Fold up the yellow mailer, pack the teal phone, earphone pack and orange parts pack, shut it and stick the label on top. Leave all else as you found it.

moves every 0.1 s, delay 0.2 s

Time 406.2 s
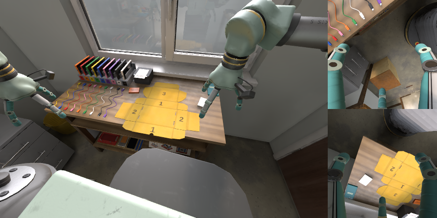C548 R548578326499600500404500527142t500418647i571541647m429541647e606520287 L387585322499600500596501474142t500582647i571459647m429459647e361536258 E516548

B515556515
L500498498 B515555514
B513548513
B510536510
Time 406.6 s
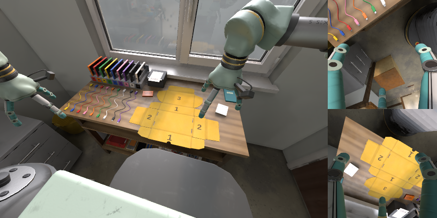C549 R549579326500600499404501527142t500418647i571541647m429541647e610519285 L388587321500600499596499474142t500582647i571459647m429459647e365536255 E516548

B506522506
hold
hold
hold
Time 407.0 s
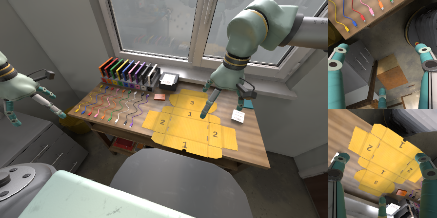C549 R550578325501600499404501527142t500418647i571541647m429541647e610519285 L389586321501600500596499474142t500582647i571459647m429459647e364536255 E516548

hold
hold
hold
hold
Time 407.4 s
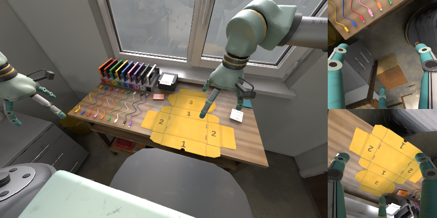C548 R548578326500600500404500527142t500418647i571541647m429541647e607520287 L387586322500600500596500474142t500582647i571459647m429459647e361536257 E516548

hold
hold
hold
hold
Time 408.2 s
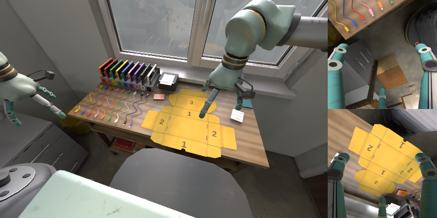C549 R549578326500600500404500527142t500418647i571541647m429541647e607519287 L388586322500600500596500474142t500582647i571459647m429459647e362536257 E516548

E436503
E442502
hold
hold
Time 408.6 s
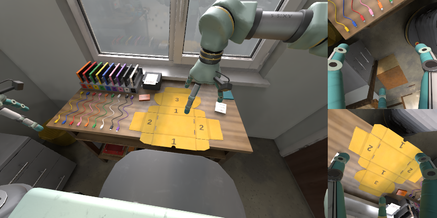C549 R530578333500600500400500509142t500418647i571541647m429541647e595519305 L373586299500600500600500491142t500582647i571459647m429459647e359536231 E505549

hold
hold
hold
hold
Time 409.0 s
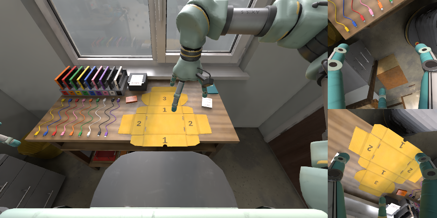C549 R521578335500600500400500500142t500418647i571541647m429541647e588519314 L367586287500600500600500501142t500582647i571459647m429459647e359536218 E500549

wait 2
L502499500500499500500
L503499501500497499500
L504500503500495499500
L504501504501493498500
L505503506501490498500
L507504507501488497500
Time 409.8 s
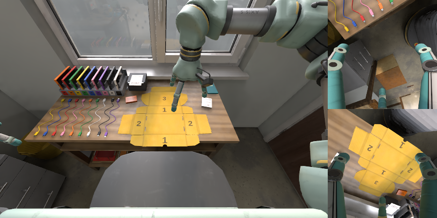C549 R521578335500600500400500499142t500418647i571541647m429541647e588519314 L367586288501600500600499504142t500582647i571459647m429459647e359537218 E500549

L509504509500485496500
L510505511500483496500
L511506512500481495500
L512506513500479495500
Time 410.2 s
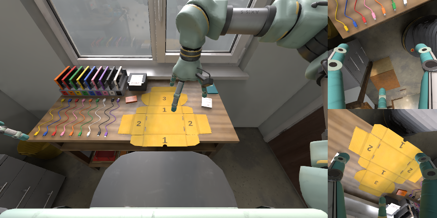C549 R521578335500600500400500499142t500418647i571541647m429541647e588519314 L369588291504600501598496517142t500582647i571459647m429459647e359539221 E500549

L514506515500477494500
L515507516499475493500
L517508517498473492500
L518508518497471492500
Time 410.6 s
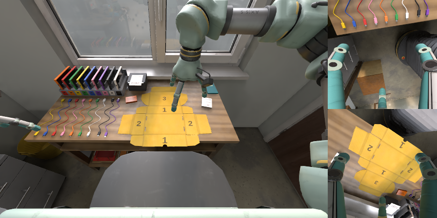C549 R521578335500600500400500499142t500418647i571541647m429541647e588519314 L373590295510599502591490540142t500582647i571459647m429459647e358542225 E500549

L520508519496470492500
L520508520495469491500
L522508520494468490500
L523508520493467490500
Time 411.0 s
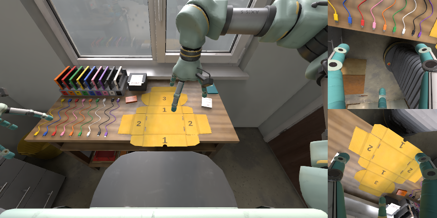C549 R521578335500600500400500499142t500418647i571541647m429541647e588519313 L379593302518598504571484568142t500582647i571459647m429459647e357546231 E500549

L524508520491466490500
L525507520490466490500
L526507520489466489500
L527507520488466489500
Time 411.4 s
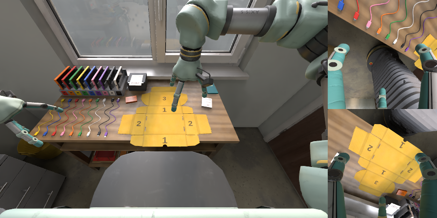C549 R521578335500600500400500499142t500418647i571541647m429541647e588519313 L387597309528596505538484591142t500582647i571459647m429459647e357550238 E500549

L528507520487465489500
L528506519485466489500
L529505519484466490500
L529504518483467490500
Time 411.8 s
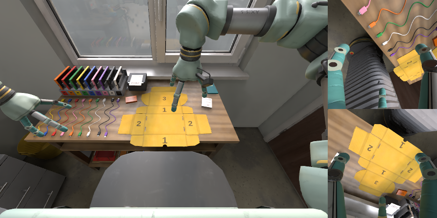C549 R521578335500600500400500499142t500418647i571541647m429541647e588519313 L396600317539592505497496600142t500582647i571459647m429459647e358554245 E500549

L529504517483468490500
L528504516482469490500
L528503515482471490500
L527502515481472491500e508513522
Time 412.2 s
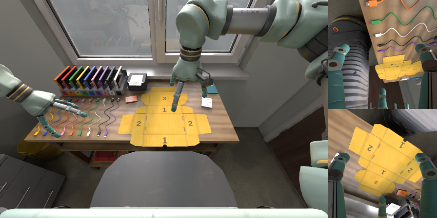C549 R521578335500600500400500499142t500418647i571541647m429541647e588519313 L406602323548588504460518590142t500582647i571459647m429459647e359560253 E500549

L527502514482474491500e508511521
L526502513482475492500e508509520
L525501511482476492500
L523501510482478493500
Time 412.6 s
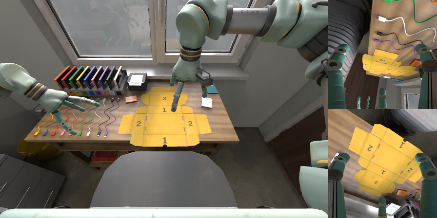C549 R521578335500600500400500499142t500418647i571541647m429541647e588519313 L415603329556582503437541566142t500582647i571459647m429459647e362564260 E500549

L522500509483480493500
L520500508485482494500
L519499507486484495500
L517499506487486496500
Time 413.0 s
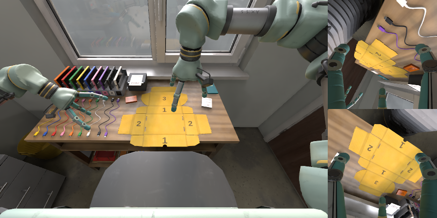C549 R521578335500600500400500499142t500418647i571541647m429541647e588519313 L423604333563578502427558536142t500582647i571459647m429459647e364567265 E500549

L515499505488488496500
L513499505490490497500e505502510
L510499503492492497500
L508499502494494498500
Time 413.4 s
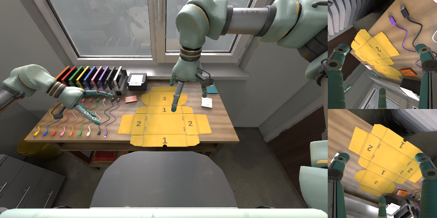C549 R520578335500600500400500499142t500418647i571541647m429541647e587519313 L429604336567574501426566513142t500582647i571459647m429459647e366570269 E500549

L506499501495495498500
hold
hold
hold
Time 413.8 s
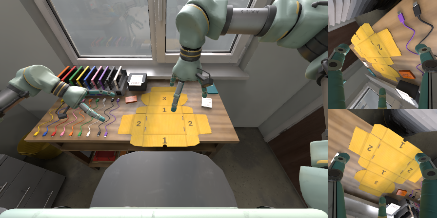C549 R520578335500600500400500499142t500418647i571541647m429541647e587519313 L432604337569572501428569501142t500582647i571459647m429459647e367570271 E500549

hold
hold
L502498499
L502497498
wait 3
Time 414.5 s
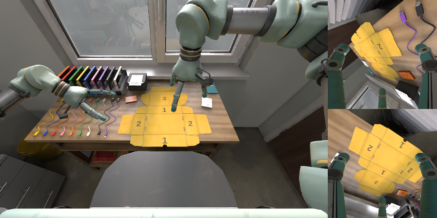C549 R520578335500600500400500499142t500418647i571541647m429541647e587519313 L432604337570572501428570499142t500582647i571459647m429459647e367571271 E500549

hold
Lt500503499i502499499m498499499
Lt500511494i510495495m490495495
Lt500520487i518490488m482490488
Lt500523483i521488484m479488484
Lt500518485i517490486m483490486
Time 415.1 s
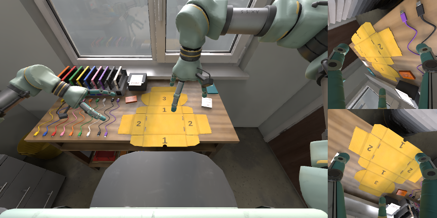C549 R520578335500600500400500499142t500418647i571541647m429541647e587519313 L432603337570572501428570499142t500585645i573458646m427458646e367570271 E500549

Lt500510491i510494491m490494491
Lt500503497
hold
hold
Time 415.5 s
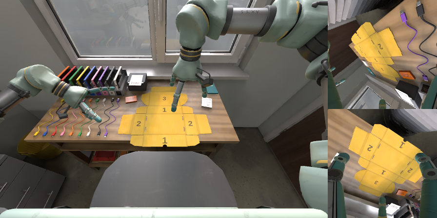C549 R520578335500600500400500499142t500418647i571541647m429541647e587519313 L432603337570572501428570499142t500609628i594446630m406446630e367570271 E500549

Rt500497499i503502499m497502499
Rt500489494i510506494m490506494
Rt500480487i518510488m482510488
Rt500477483i521512484m479512484
Rt500482485i517510486m483510486
Rt500491491
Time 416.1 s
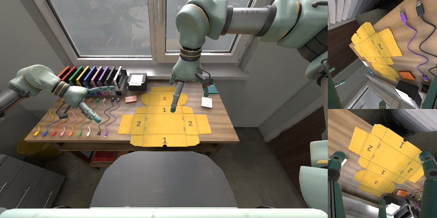C549 R520578335500600500400500499142t500408641i579546642m421546642e587519313 L432603337570572501428570499142t500609627i596445629m404445629e367570271 E500549

hold
hold
R505502499500500502500t500502502i499499501m501499501 L502500499500500501500t500498501i498501501m502501501
R508506499500500504500t500503502i497498502m503498502 L502501499t500497502i497502503m503502503
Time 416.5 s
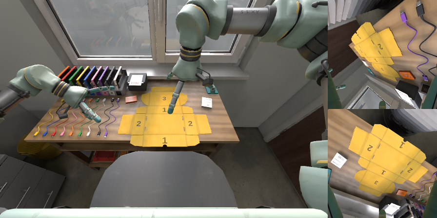C549 R520578335500600500400500499142t500392628i595555629m405555629e587519313 L432603337570572501428570499142t500609627i596445629m404445629e367570271 E500549

R513511500500500506500t500509506i489494509m511494509 L504503499500500502500t500492506i489506509m511506509
R516514500500500507500t500507506i494496504m506496504 L504504499i494503504m506503504
R518516500500500507500t500511509i490494507m510494507 L504505498500500502500t500488510i490505507m510505507
R518516500500500508500t500501501i496498502m504498502 L504505498t500489509i493504505m507504505
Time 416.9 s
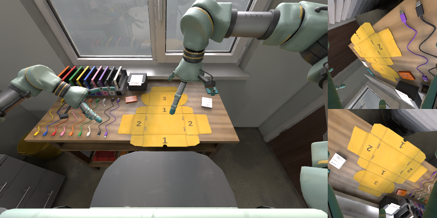C549 R522580335497600500400497499142t500395630i592553632m408553632e591522313 L433604337569572501428569499142t500606629i592447632m408447632e367571271 E500549

R517516500500500508500t500510505i485492508m515492508 L504506498t500489508i492504505m508504505
R517516500500500508500t500504503i493496505m507496505 L504506499t500488508i491506507m509506507
R518516500500500508500t500508507i491495507m509495507 L504506499t500498501i496503502m504503502
R518516500500500508500t500505505i495497505m505497505 L504506499t500494502i489507506m512507506
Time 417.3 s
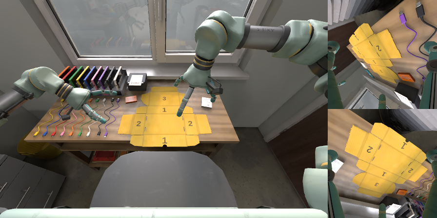C549 R528586335488599499401488499142t500403636i582548638m418548638e601529310 L434607337568574501426568499142t500593640i582452639m418452639e367571271 E500549

R518516500500500508500t500509506i493496505m507496505 L504506499t500497501i495503503m505503503
R517516500500500508500t500510505i491495503m509495503 L504506499t500491504i493504504m507504504
R517517500500500508500t500510503i490494501m510494501 L504506499i492505502m508505502
R517516500501500508500t500508501i489494500m511494500 L504506499t500493502i489506502m511506502
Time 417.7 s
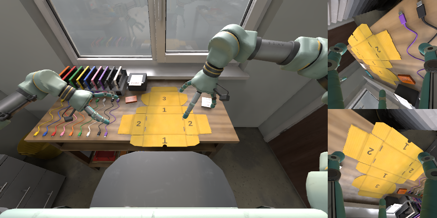C549 R533592336478598499402478499142t500412643i573542645m427542645e610536306 L435609337568574501426568499142t500586644i573458644m428458645e368573271 E500549

R518516500501500508500t500506500i490494500m510494500 L504507499500500499500t500494501i488506501m512507501
R518516500500500508500t500505500i494496500m506496500 L503507499t500493500i490506500m510506500
R517516500500500508500t500510500i495497500m505497500 L503507499t500491500i490505500m510505500
R517516500500500508500t500510500i493496500m507496500 L503506499501500499500t500491500i491506500m510505500
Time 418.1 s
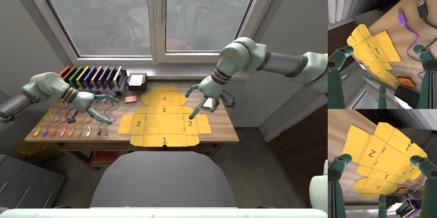C549 R538598336469595500405469499128t500424646i560535646m440535646e618544301 L436612337568573500427568499131t500577647i562464647m438464647e368574272 E500549

R517517501500500508500t500510500i490494500m510494500 L504507499t500492500i491505500m509505500
R517517500500500508500t500508500i489494500m511494500 L504507499500500498500t500492500
R517517500500500508500t500508500i490494500m510494500 L504506499t500492500i491505500m508505500
R517516500500500508500t500507500 L503507499t500491500
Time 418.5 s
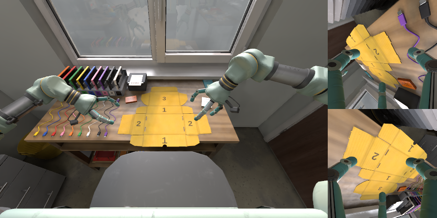C549 R544604337460592499408460499108t500435647i553530646m447530646e624550295 L437615337569572501428569499106t500566647i551471647m450471647e368576271 E500549

R517516500500500509500t500507500i491495500m509495500 L503507499t500491500i490506500m510506500
R517516501501500509500t500508500i493496500m507496500 L503507499500500499500t500491500i494504500m506504500
R517517500501500508500t500509500i490494500m510494500 L503507499t500491500i490506500m510506500
R517516500500500508500t500509500i493496500m507496500 L503507499t500492500i493504500
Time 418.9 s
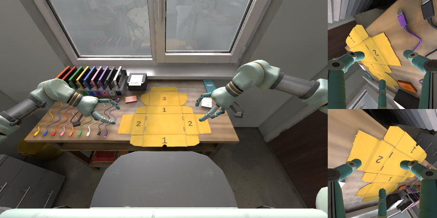C549 R549610337451587499413451499087t500444647i542524646m458524646e629556289 L438618337570572501428570499086t500556647i542476647m458475647e369577271 E500549

R517516500500500508500t500512500i490494500m510494500 L503507499t500489500i489506500m511506500
R517516501500500508500t500512500i493496500m507496500 L503508499t500488500i493504500m507504500
R517517500500500508500t500512500i490494500m510494500 L503507499t500488500i490506500m510506500
R517517500500500508500t500512500i490494500m510494500 L503507499t500487500
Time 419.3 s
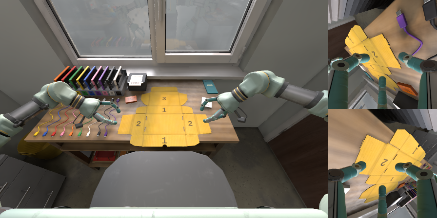C549 R555615338443582499418443499064t500455647i533519647m467519647e633560283 L439620337571571501429571499064t500545647i533481647m467481647e369579272 E500549

R516517500500500508500t500512500i490494500m510494500 L503507499501500501500t500486500i490506500m510506500
R516516500500501507500t500512500i491495500m509495500 L503507499t500486499i495503499m505503499
R513513500500501506500t500512500i495497500m505497500 L503506499500500502500t500493499i495503499m505503499
R510509500500500505500t500505500i496498500m504498500 L502504499t500494500i495503500m505503500
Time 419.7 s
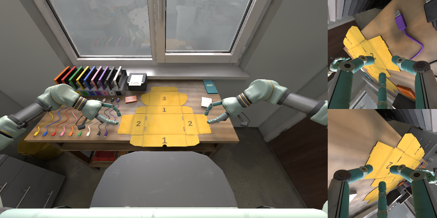C549 R560621338435576499424435499037t500470647i522512647m478512647e635564279 L440623337570571501429570499039t500529647i523487647m477487647e370580272 E500549

Rt500502499i497498499m503498499 Lt500495498i492504497m508504497
Rt500506497i490495496m510495496 Lt500497500i498501500m502501500
Rt500501500i499500500m501500500 Lt500494498i493504497m507504497
Rt500504499i496498498m504498498 Lt500488495i486508493m514508493
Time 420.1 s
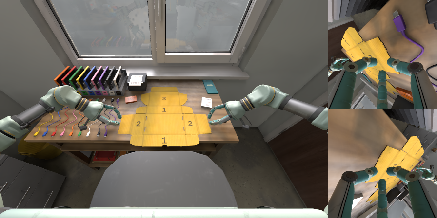C549 R564625338430572499428430499022t500480647i516509647m484509647e635567277 L440625337569572501428569499022t500519647i517491646m484491646e370581272 E500549

Rt500499502i504502502m496502502 Lt500498499i498501499m502501499
Lt500505502i505497503m495497503
R500499499t500499501
hold
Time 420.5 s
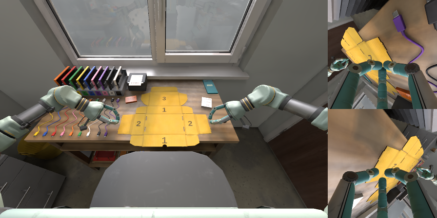C549 R564625338430572499428430499014t500483646i512507645m488507645e635567277 L441625337569572501428569499001t500510643i507496642m493496642e370581272 E500549

R500498498 Lt500501501
L500499500
hold
hold
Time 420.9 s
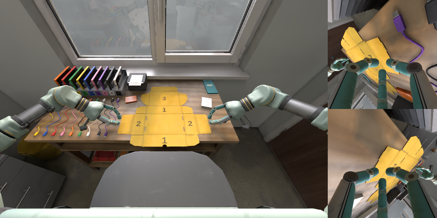C549 R564625338430572499428430499019t500482647i515509647m485509647e635567277 L440625337569572501428569499019t500518647i515491647m485491647e370581272 E500549

hold
R498504499 L500504499
R497510499 L501510499
R497513499 L501513499
R498511500 L502511499
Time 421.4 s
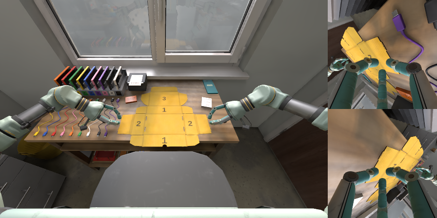C549 R564625338430572499428430499019t500482647i515509647m485509647e635567277 L440626337569572501428569499019t500518647i515491647m485491647e371581272 E500549

R499506500 L501506499
R499502499
hold
Rt500498501 Lt500503501
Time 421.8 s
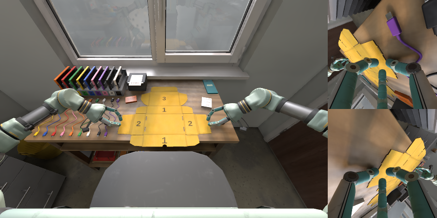C549 R563630338430572499428430499018t500483646i515509647m485509647e635569278 L441630337569572501428569499018t500516646i515491647m485491647e371583272 E500549

Rt500497501
Lt500504501
R498498499t500496501 L503498499t500505501
R497497499 L506497499t500505502
R493497499t500496502 L510496499t500505502
R490497499t500496502 L512497499t500504502
